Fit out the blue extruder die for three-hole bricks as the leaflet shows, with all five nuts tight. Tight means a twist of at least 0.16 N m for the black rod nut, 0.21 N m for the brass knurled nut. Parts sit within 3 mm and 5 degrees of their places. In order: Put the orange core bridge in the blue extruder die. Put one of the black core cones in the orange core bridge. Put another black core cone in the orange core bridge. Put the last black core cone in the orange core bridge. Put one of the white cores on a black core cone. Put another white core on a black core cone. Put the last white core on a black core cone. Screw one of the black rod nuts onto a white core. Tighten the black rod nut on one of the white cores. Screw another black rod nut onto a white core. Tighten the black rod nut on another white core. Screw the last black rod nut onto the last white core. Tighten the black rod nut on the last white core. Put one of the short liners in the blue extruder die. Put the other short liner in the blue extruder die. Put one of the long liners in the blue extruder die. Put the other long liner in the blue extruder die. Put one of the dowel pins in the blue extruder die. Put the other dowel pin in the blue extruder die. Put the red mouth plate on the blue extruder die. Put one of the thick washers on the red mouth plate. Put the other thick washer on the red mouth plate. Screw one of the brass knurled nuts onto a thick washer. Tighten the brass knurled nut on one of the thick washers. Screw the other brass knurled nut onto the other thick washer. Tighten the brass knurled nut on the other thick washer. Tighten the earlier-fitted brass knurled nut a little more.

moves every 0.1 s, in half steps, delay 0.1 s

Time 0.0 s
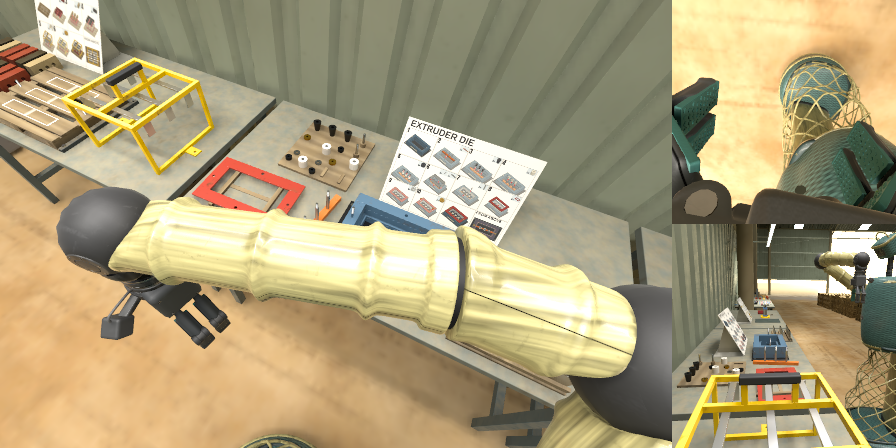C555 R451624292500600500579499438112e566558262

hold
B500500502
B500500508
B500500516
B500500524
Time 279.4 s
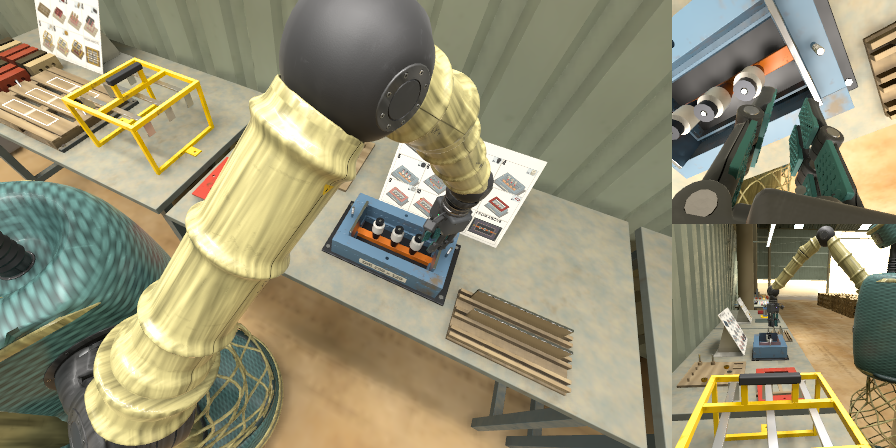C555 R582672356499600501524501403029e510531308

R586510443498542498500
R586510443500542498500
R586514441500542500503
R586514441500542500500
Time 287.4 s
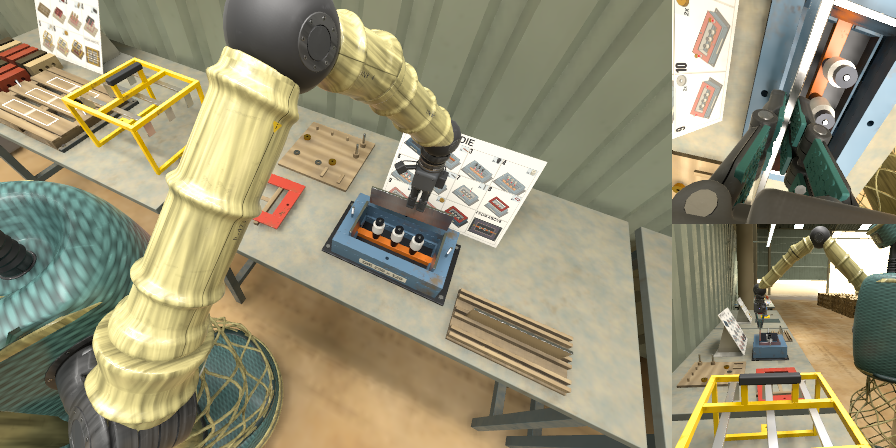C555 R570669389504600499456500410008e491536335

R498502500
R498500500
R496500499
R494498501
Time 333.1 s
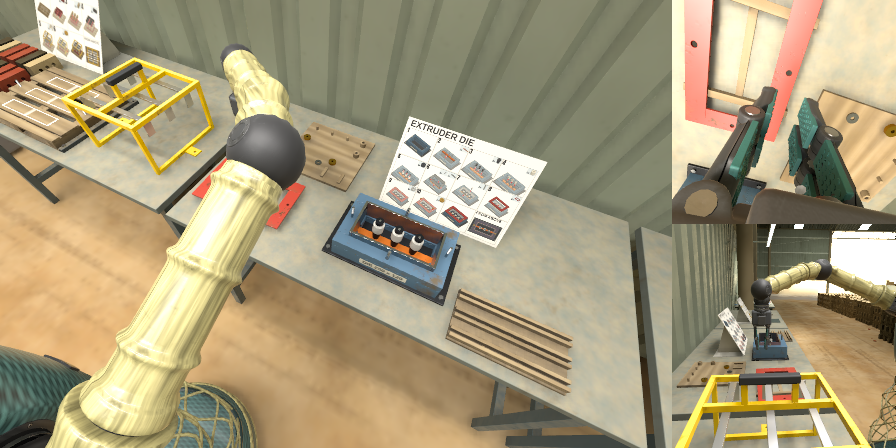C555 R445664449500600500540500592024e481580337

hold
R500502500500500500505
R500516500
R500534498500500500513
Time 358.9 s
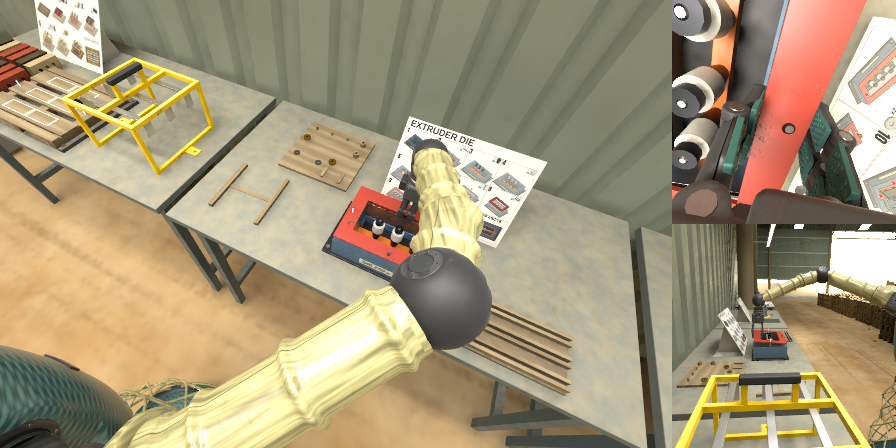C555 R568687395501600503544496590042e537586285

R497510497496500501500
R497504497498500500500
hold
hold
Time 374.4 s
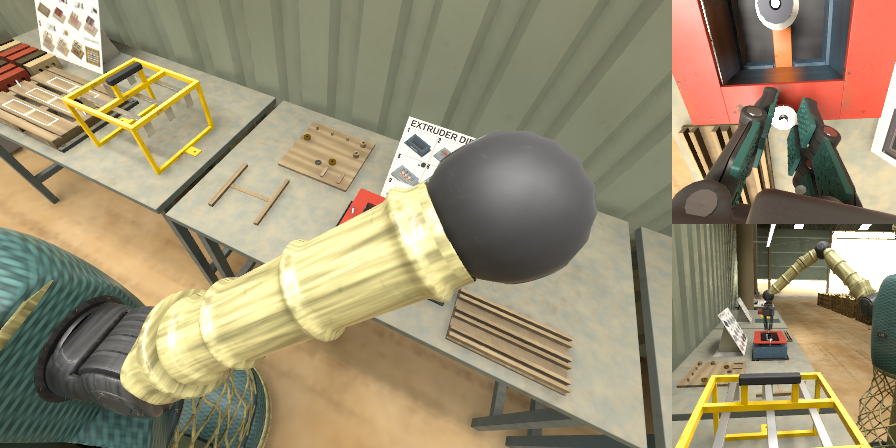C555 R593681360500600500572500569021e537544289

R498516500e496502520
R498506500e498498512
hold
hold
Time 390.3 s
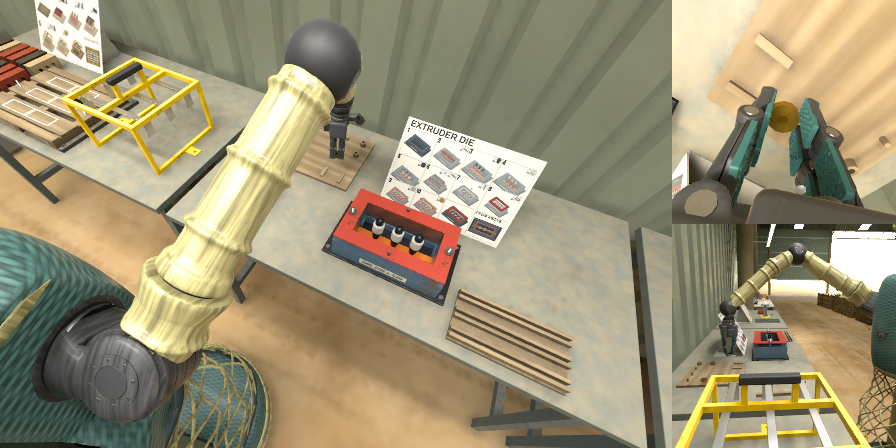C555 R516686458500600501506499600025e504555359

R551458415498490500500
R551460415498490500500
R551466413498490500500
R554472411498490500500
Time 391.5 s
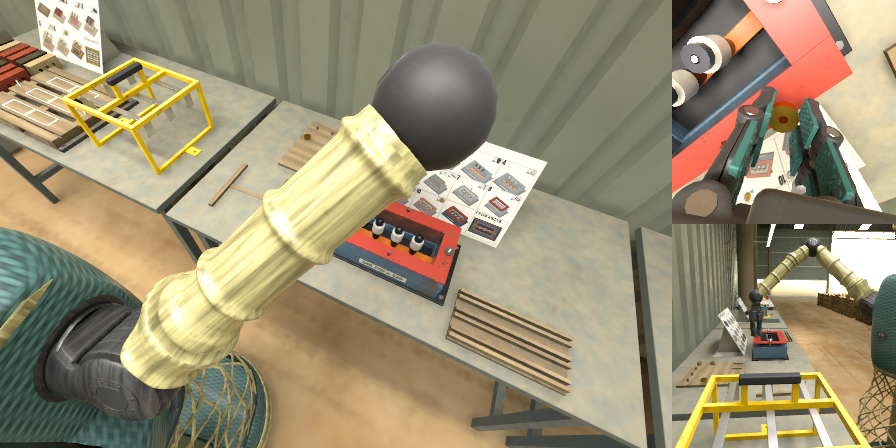C555 R551678402499600501482499598025e531544309

R571486425498488500500
R573482425500488500500
R573480427500490498500
R575480426498488498500
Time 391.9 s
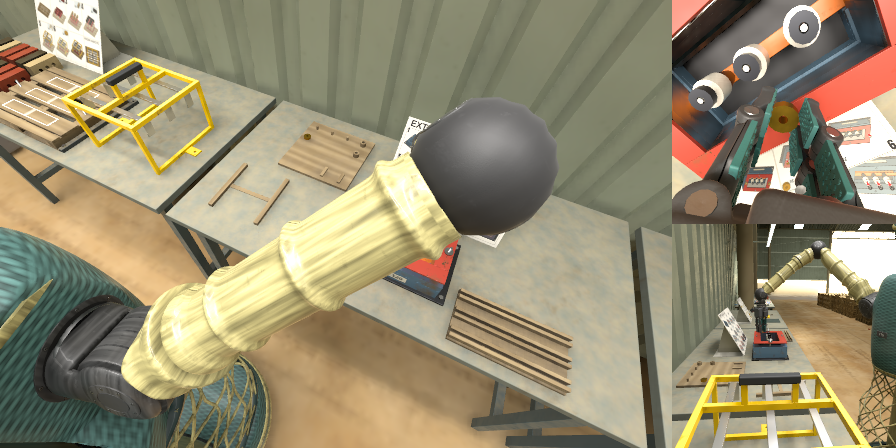C555 R567675386499600501473499596025e537546291

R575480426498488500500e508502442
R573482425498488500500e488482469
R570482429498488498500e472466496
R564482438498490498500e478474499
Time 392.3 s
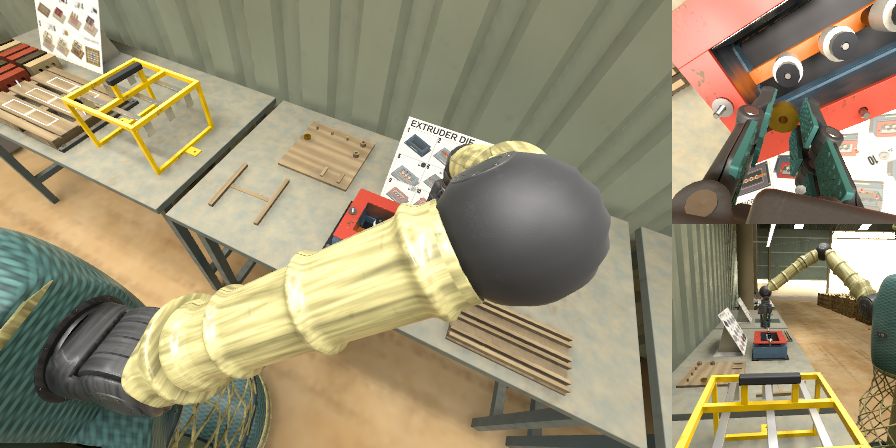C555 R583672369499600501465499594025e536543283

R547496453498492498500e496496491
R532510466e509510488
R518516483500498500500e511512496
R508516493500498500500e508508502
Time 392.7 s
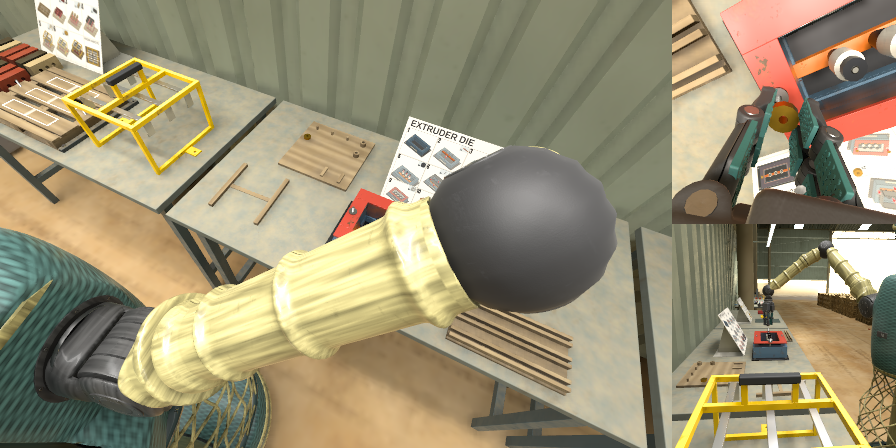C555 R593672360500600501460499592025e537544280

hold
hold
hold
hold
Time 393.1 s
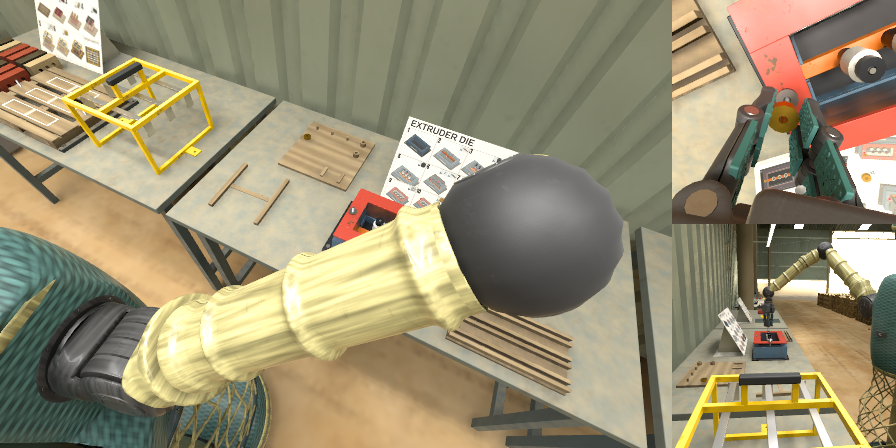C555 R594674360500600501459499591025e537544281

hold
hold
R496498501
hold
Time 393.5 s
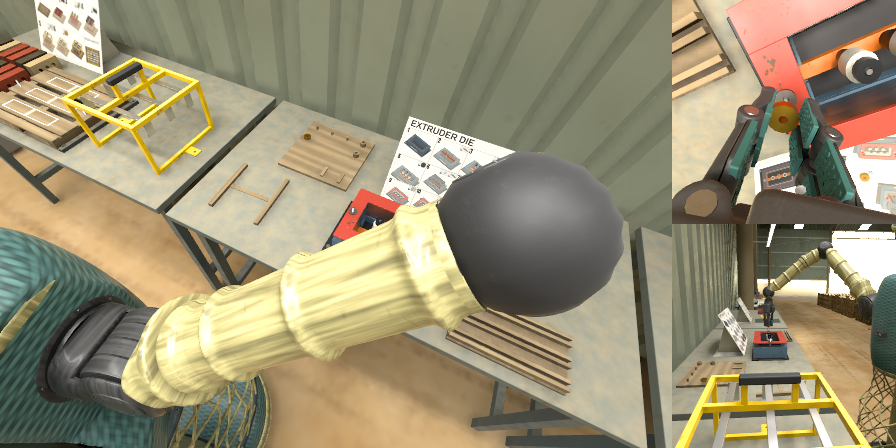C555 R593674360500600501459500591025e537544281

hold
hold
R500504500
R496504501
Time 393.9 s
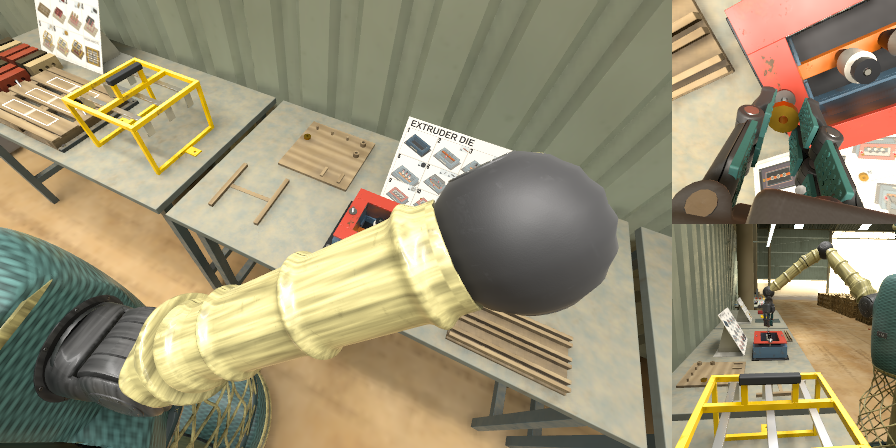C555 R593674360500600501459499591025e537544281

R496506501
R496508501
R496516499
R498520500
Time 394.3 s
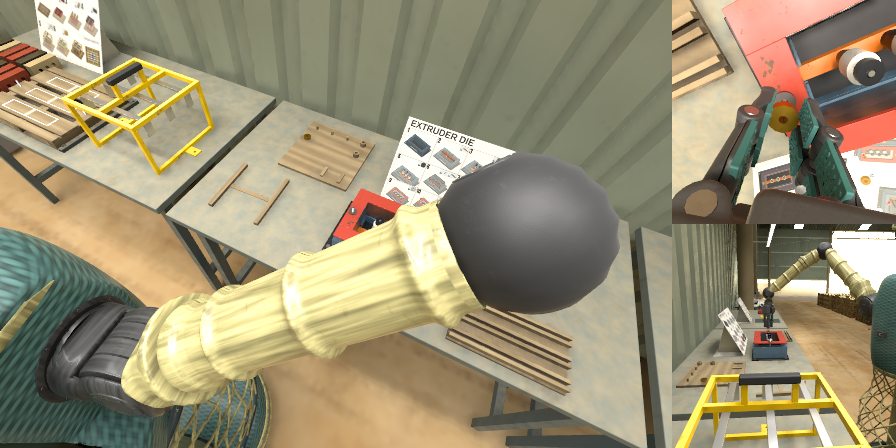C555 R593676360500600500459500591025e538545282

R498522500
R498516500
R498508500
hold
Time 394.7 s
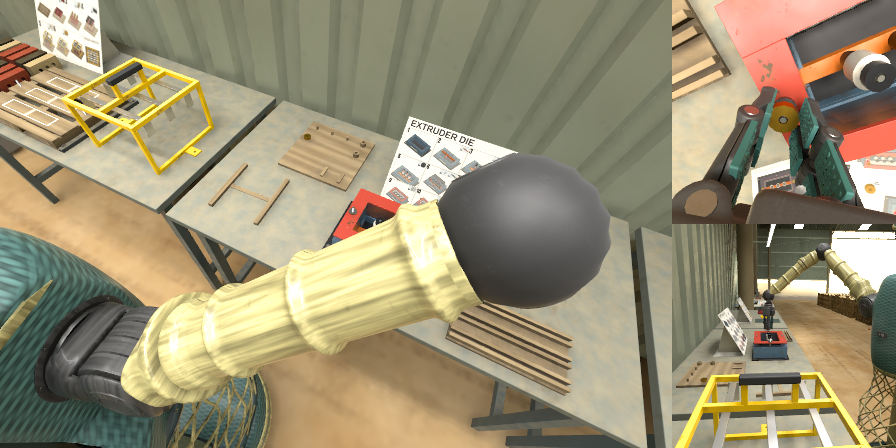C555 R593680360500600500459500591025e539546283

hold
R496502499500546502500
R496502499500592502500
R496502501500610500500
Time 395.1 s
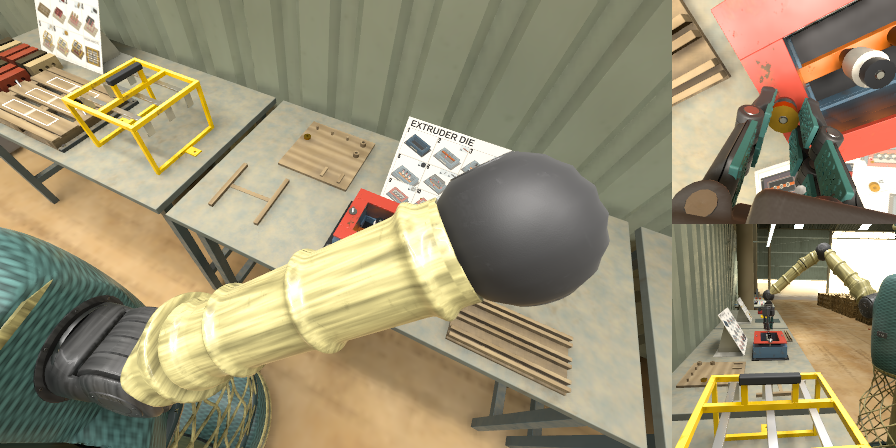C555 R593680360499600501481499598025e536543288

R496502501500612498500
R496502501498614500500
R496502501498614502500
R496502501500612502500
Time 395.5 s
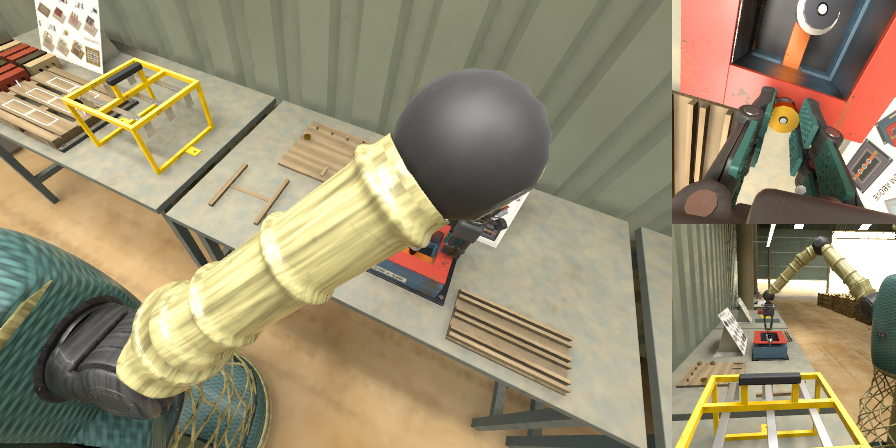C555 R593680360500600501559499581025e527538304

R494502501500612500500
R494502501498612500500e450494592
R494502501498612502500
R494502501498612502500
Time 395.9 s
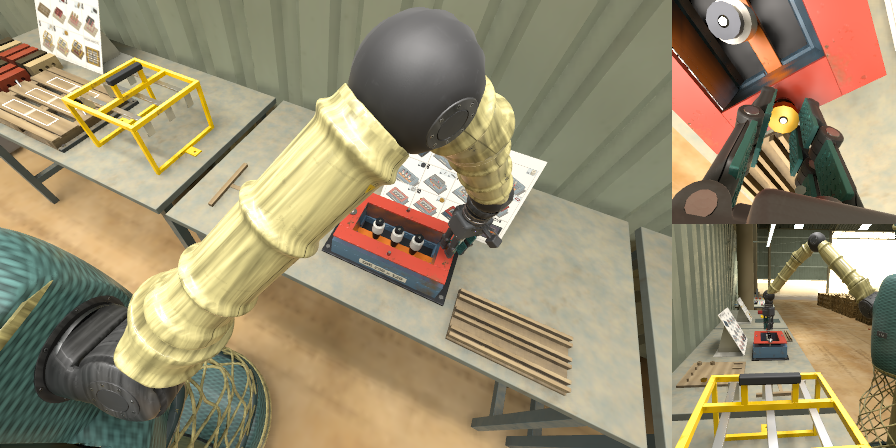C555 R593680360501600501599499511025e517536321

R494502501500612502500
R493504503500614502500e455516589
R493504503500614502500
R493504503498612502500
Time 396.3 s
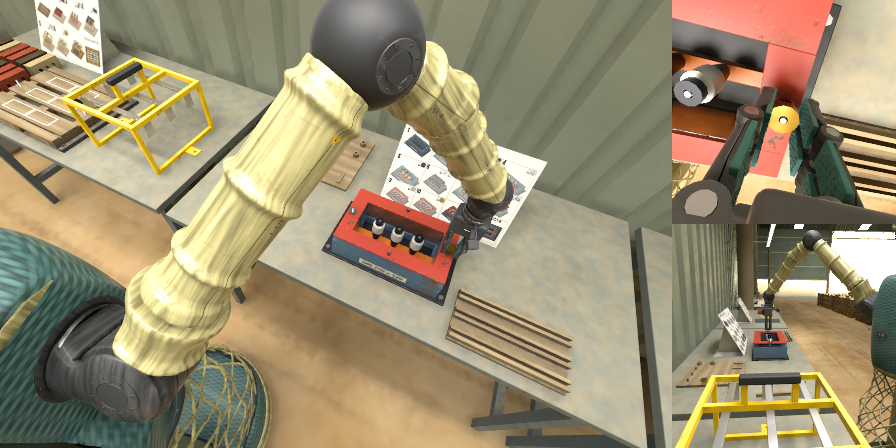C555 R593680360501600501582500442025e511538333

R493504503498612502500
R493504503500614502500e456538583
R491504502500614500500
R491504502500612500500
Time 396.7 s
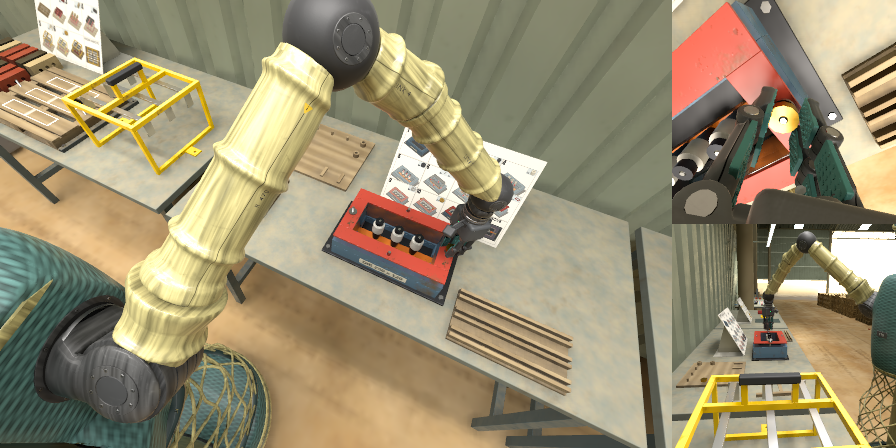C555 R594680360501600500512500401025e502544350

R491504502500612502500e464552574
R491504502500612502500e467556571
R491504502500612502500e468558565
R491504502500614502500e471558559
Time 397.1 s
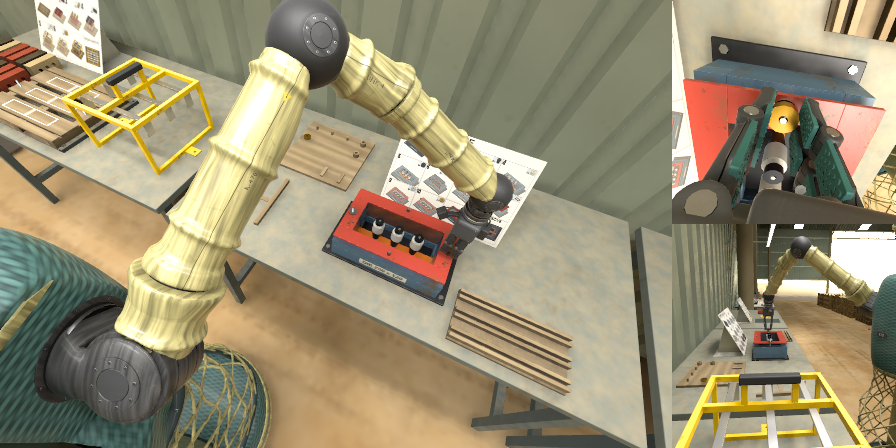C555 R594680360501600500428501431025e492556368

R491504502500612502500e474558554
R491504502500612502500e477558550
R491504502500612502500e480556545
R491506502500612502500e482554539
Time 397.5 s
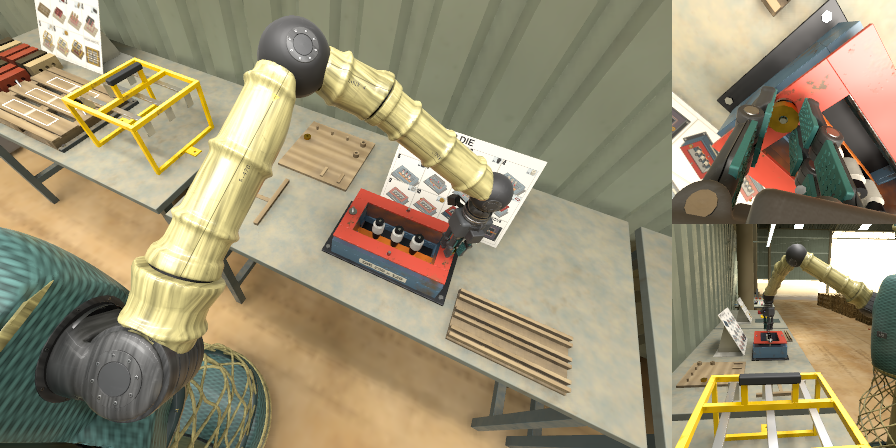C555 R594680360501600500400501507025e487567378

R491506502500612502500e484554536
R491506502500612502500e485554534
R491506502500612502500e488550530
R491506502502610502500e488548526
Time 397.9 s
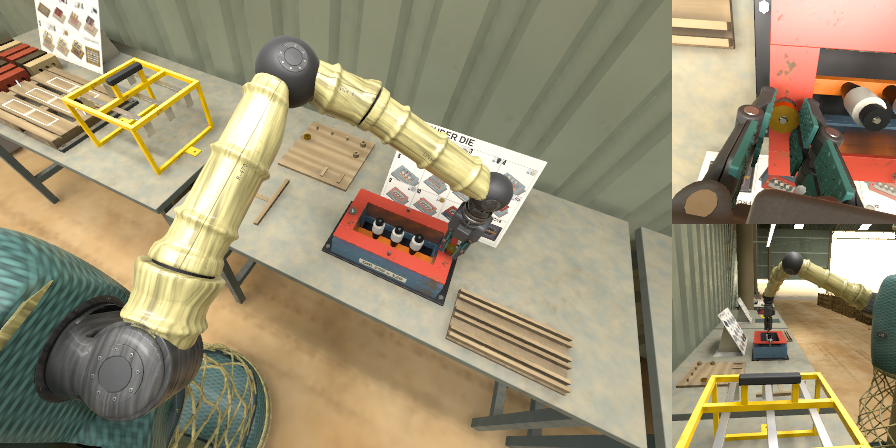C555 R594680360501600500437501578025e483578385

R491506502502604502513e492542521
R491506502500568502500e495528513
R493504503500526502500e497512505
hold
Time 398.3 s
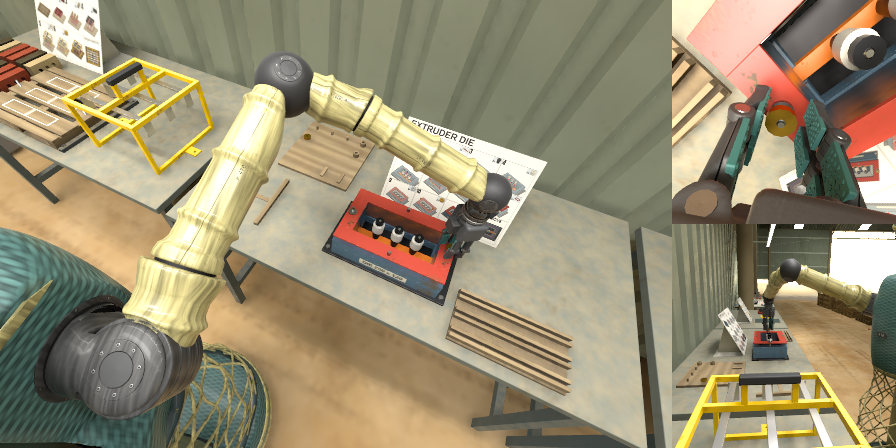C555 R593681360500600500493500600038e482584388

R500498500500496500500
R500498500500460500500
R498498500500418500500e509470486
R498498498500396500500
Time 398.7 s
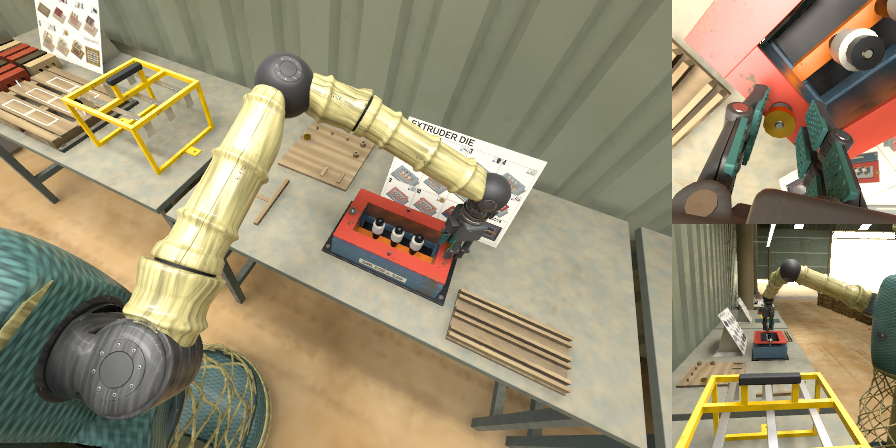C555 R593681360500600500473500596038e483580386

R498498500500392500500e511460478
R500498500500392500500
R500498502500392500500e514456470
R500498500500394500500
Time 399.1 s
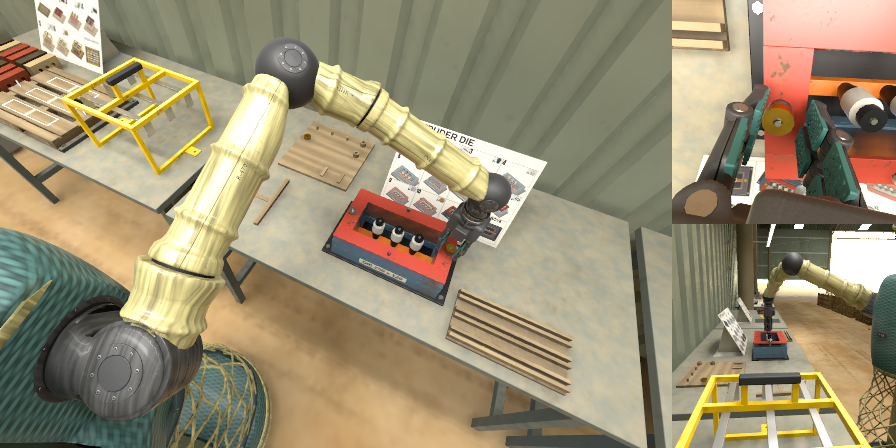C555 R593681360500600500417500556038e485573382

R498498498500392500500e517454467
R498498500502392500500
R498498500502394500500e521452457
R500498500500394500500
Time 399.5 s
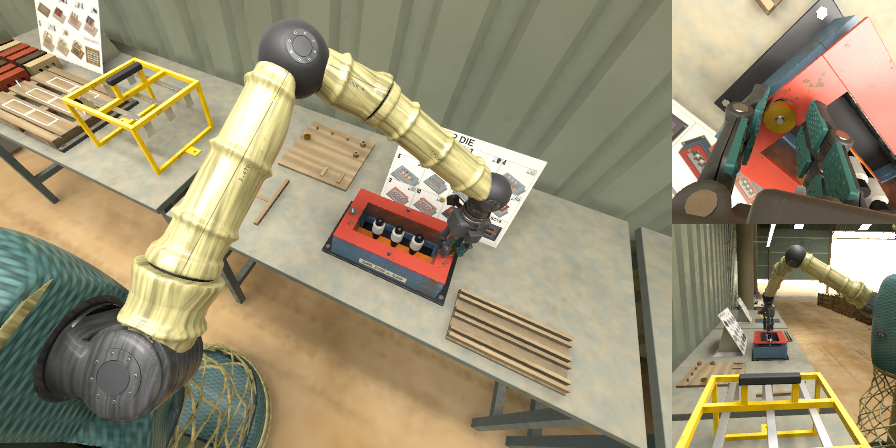C555 R593681360500600500405500470038e490561372

R500498500500392498500
R498498500500392500500e528452447
R498498500500392500500
R500498500500394500500
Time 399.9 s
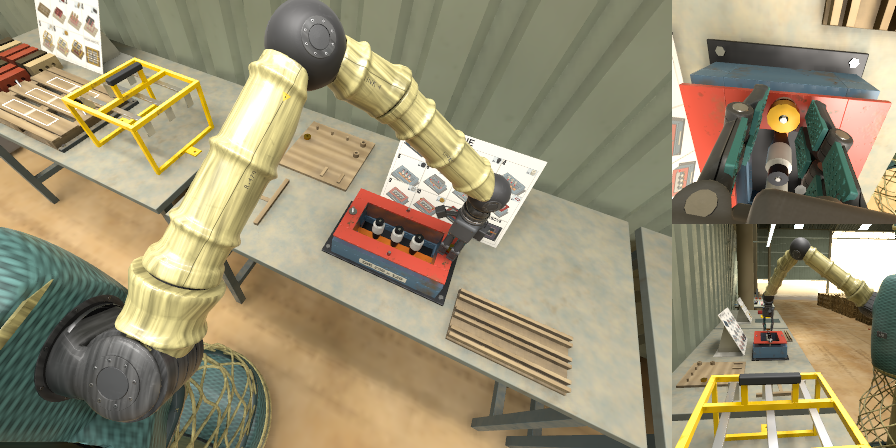C555 R593681360500600500455500411038e496550361

R500498500500394500500e532460437
R498498500500394500500
R498498500500392500500
R498498500500394500500
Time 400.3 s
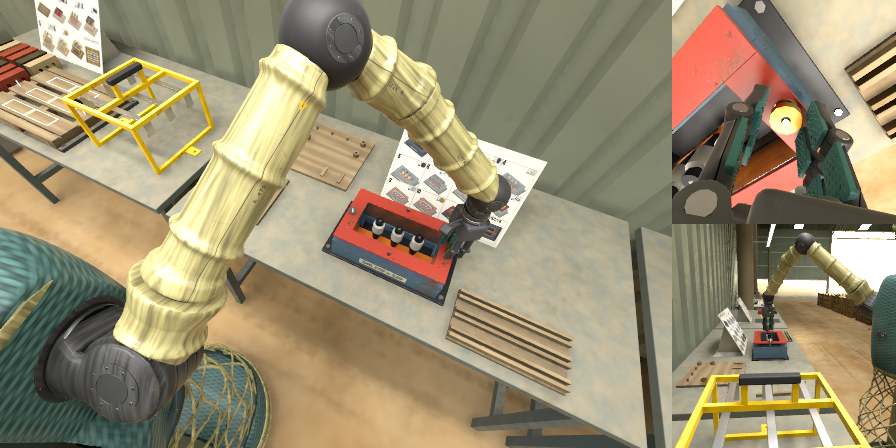C555 R593681360500600500533500406038e504542346

R498498500500392500500e538474428
R500498500500392500500
R500498500500394500500
R498498500500394500500
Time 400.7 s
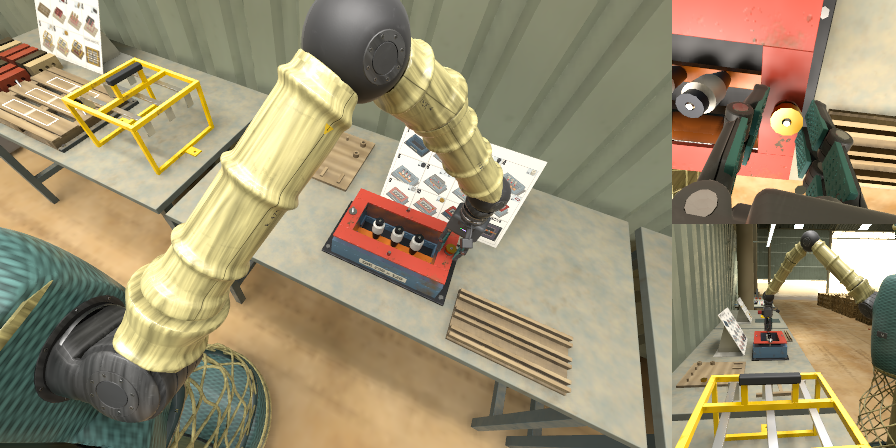C555 R593681360500600500586500449038e511538334

R498498498500394500500e540492427
R500498500500392500500
R500498500500394500500
R498500500500394500500
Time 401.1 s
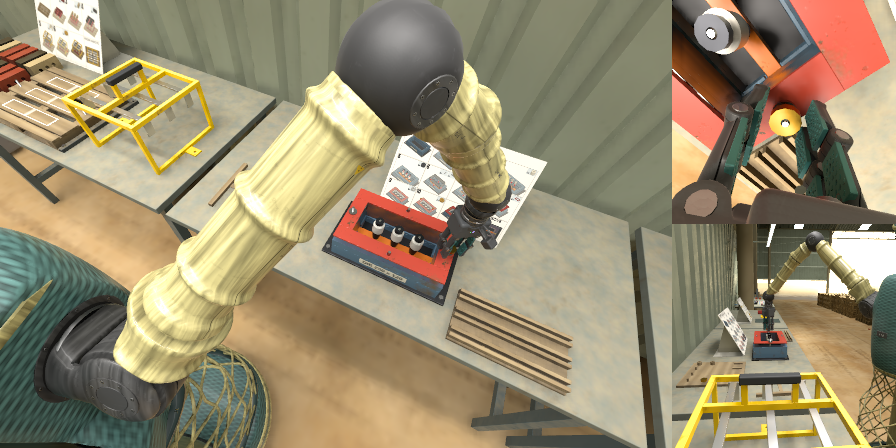C555 R593681360500600500593500536038e522537314

R498500500500394500500e540512427
R498498500500394500500
R498498500500392500500
R500498498500392500500
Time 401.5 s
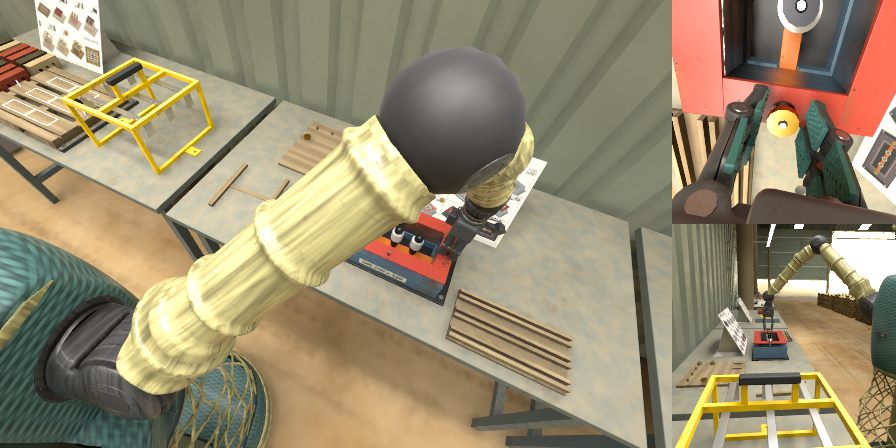C555 R593681360500600500539500592038e531540297

R500500498500400500500e538528435
R500500502500434500500
hold
R496498501500496500500
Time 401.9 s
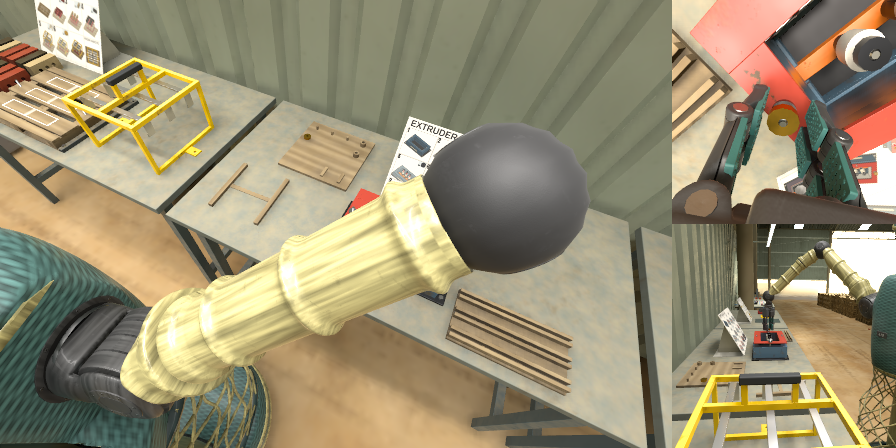C555 R593681360500600500480500598038e537544288

R494496499500500500462
hold
hold
hold
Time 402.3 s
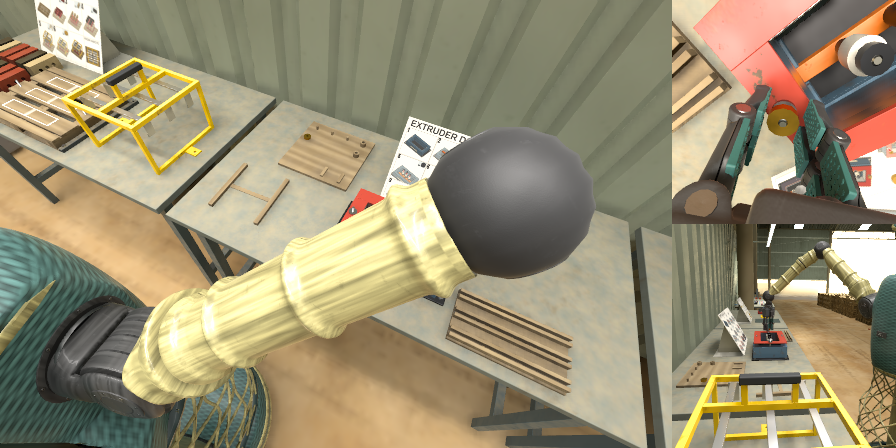C555 R593681360500600500480500598026e536544288

hold
hold
R498500500500546500500
R496500501500590500500
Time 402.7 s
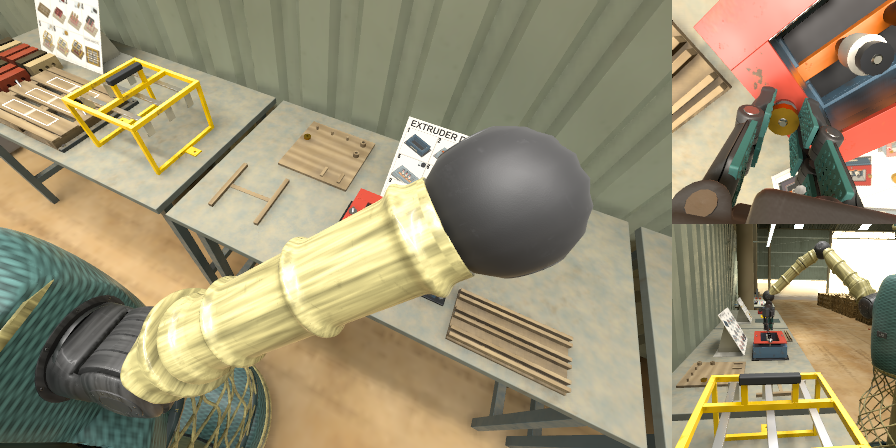C555 R593681360500600501483499599025e535543290

R496500501500608500500
R496500501500608500500
R496500501500610500500
R496500501500608500500e453484586
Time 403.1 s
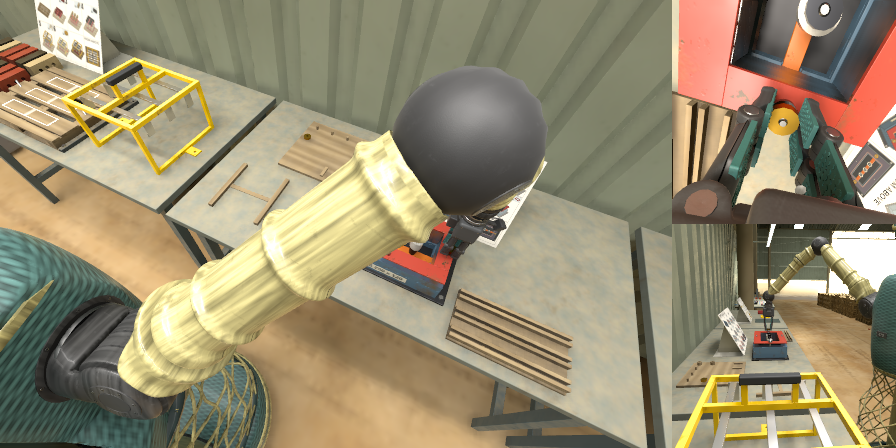C555 R593681360500600501550499587025e529539301

R496500501500608500500
R496500501498610500500
R494500501498610500500
R494500501500608502500
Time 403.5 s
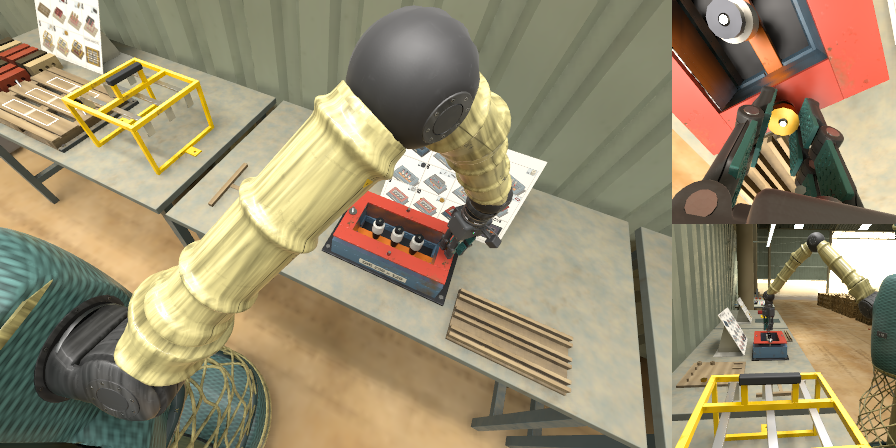C555 R593681360501600501597499524025e520537318

R494502501500608502500
R494502501500610502500
R494502501498610502500e453522586
R493502503498608502500
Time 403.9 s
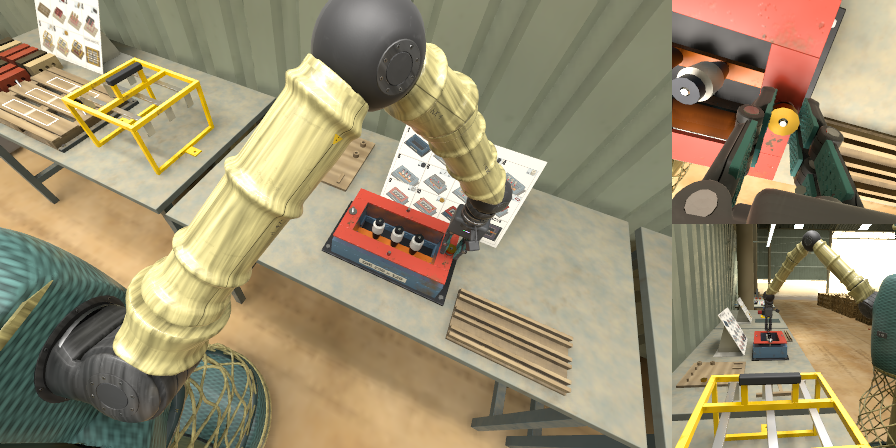C555 R593681360501600501579500438025e509539338

R491502502500608502500
R491502502500610500500e458536581
R491502502500610502500e458542581
R491502502500610502500e461546578
